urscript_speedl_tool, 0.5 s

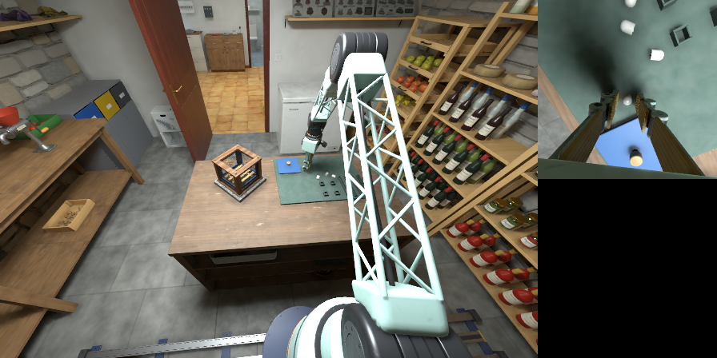R 259 827 893, 0 100 0, -49 0 -87, 38. Base. Head -5 47. Camera 1707, 0 73 69, 100 0 0

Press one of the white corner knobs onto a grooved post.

speedl(in_tool([0.000, 0.000, 0.000, 0.00, 0.00, 0.00]), a=5)
rq_move(255)
set_base([0.000, 0.000, 0.000])
set_head([0.00, 0.00])
